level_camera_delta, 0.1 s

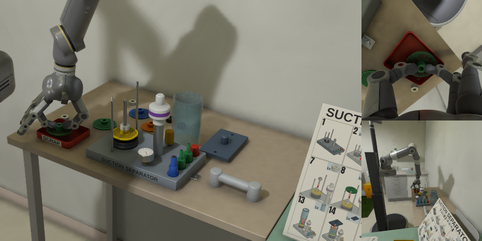R -315 750 1323, -13 99 -3, -97 -14 -20, 15, tips 0 -21 157, 30 103 173, 0 17 160, -30 100 175. Base. Camera 782, 3 47 88, 100 -6 0

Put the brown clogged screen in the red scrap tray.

R500511500500500500486t500516491i500498501m500471480r500500500 B500500500
